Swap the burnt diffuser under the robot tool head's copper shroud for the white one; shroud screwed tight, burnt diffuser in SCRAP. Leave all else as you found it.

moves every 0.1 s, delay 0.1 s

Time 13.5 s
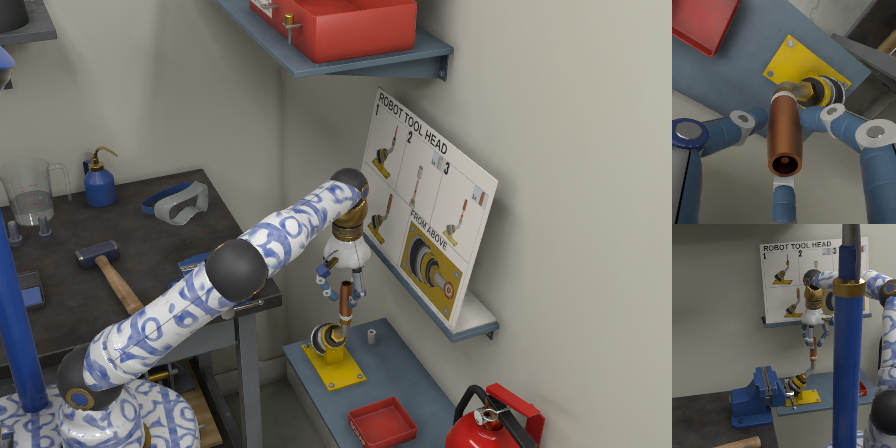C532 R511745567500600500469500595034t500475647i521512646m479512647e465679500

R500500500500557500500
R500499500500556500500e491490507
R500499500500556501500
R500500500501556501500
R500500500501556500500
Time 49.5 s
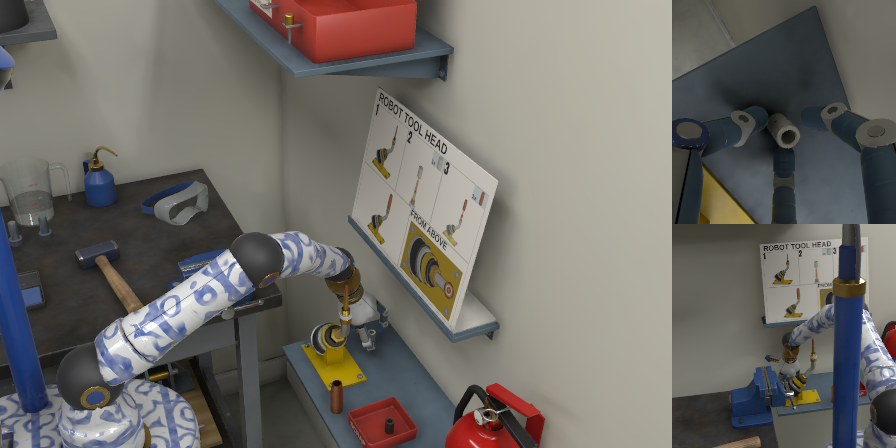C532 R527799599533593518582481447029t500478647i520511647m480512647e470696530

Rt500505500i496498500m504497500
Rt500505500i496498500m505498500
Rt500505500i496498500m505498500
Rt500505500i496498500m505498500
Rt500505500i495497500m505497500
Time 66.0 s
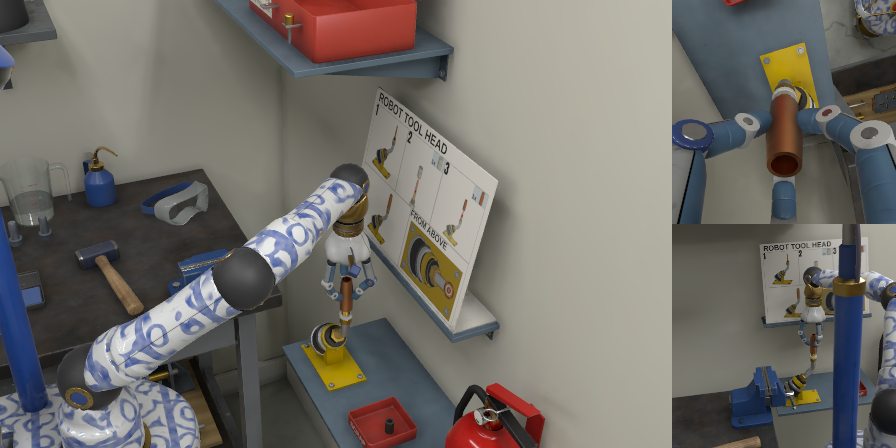C532 R511744567500600500408499538021t500481646i517510646m485508646e469683498

R500504500
hold
hold
R500501499500513500500i484489490m517490490
R499501499500527501500
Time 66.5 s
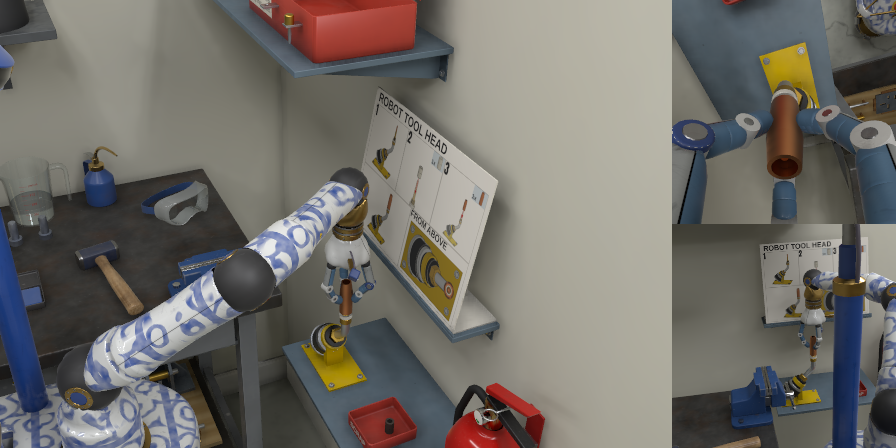C532 R511745568500600501408499540021t500482646i516510646m485509646e469683498

R499501499500541501500t500512494
R498501499501551501500i484490491e491490503
R498500499501556501500
R497500500500557501500
R497500501500557501500
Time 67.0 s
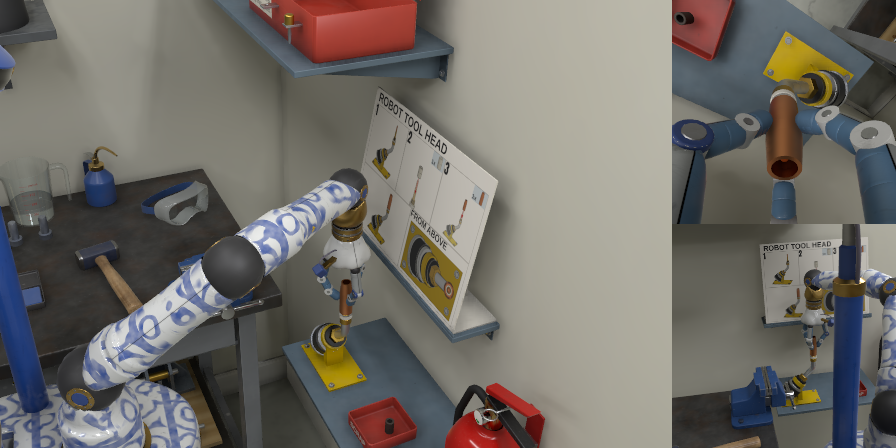C532 R511745567501600501478499598020t500481646i516509646m485509646e464677501

R496500501501557501500e490490507
R496500502501557501500e491491507
R496500503501557502500
R497500504501557502500
R497500504501557501500
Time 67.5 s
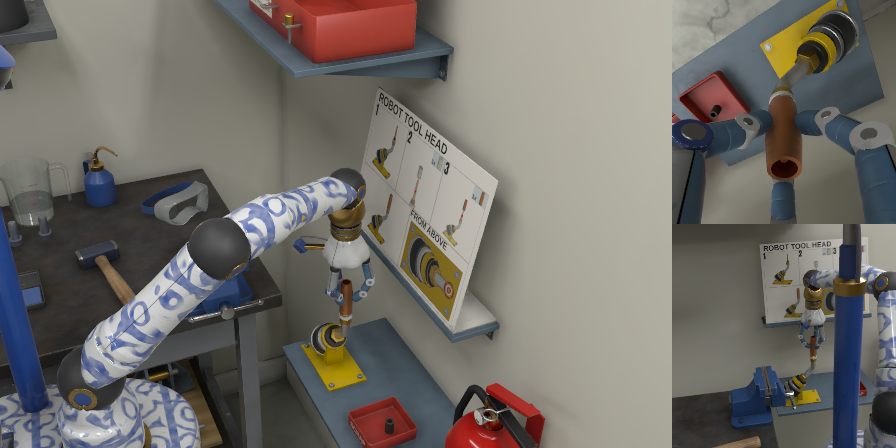C532 R511745567501600500573499568020t500482646i515510645m484508646e458672505

R497500505501557501500i486490492
R498500505501557501500e493496510
R498500505501557501500e494497510
R499500506501555501500e494497510
R499500506501547500500e495497509
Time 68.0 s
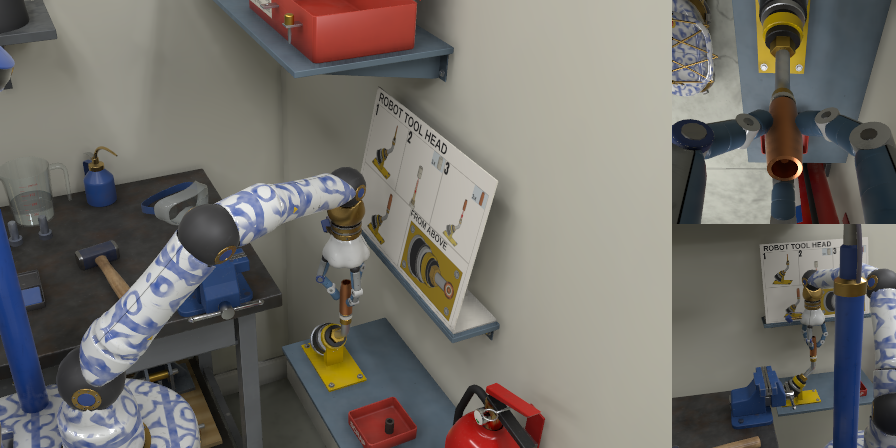C532 R511745568501600499596499473021t500482645i515510646m483509646e454670511

R500500506501536500500t500509496i490491494m515493492
R500500506501519500500t500503499i497497498m506497498
R500500506501503500500t500499500i501500500m500499500
R499500504501487500500t500498500i502500500m500499500
R499501503501475500500t500497500i503500500m501499499
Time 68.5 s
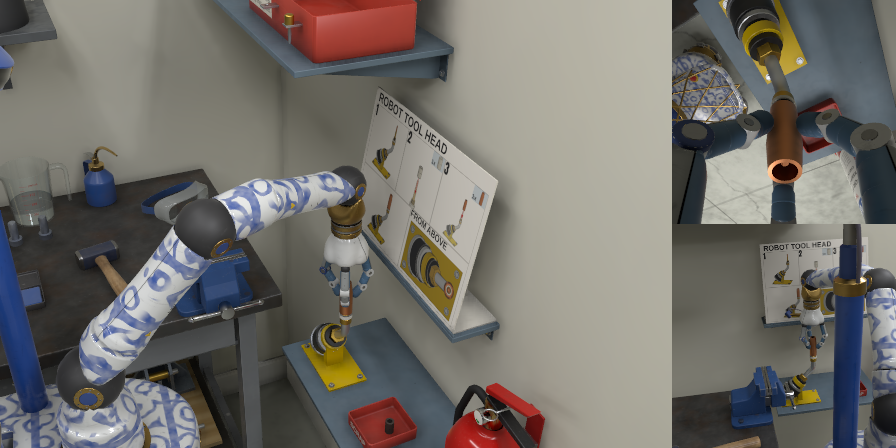C532 R511745569501600499587499450025t500482645i515511646m479511648e454669512

R500501502500461500500t500497500i503501500m501500499
R501500501500450499500t500496500i504502500m501501499
R501500500500444499500m502503499
R500499499499443500500m503502498e510507489
R499499499499443500500
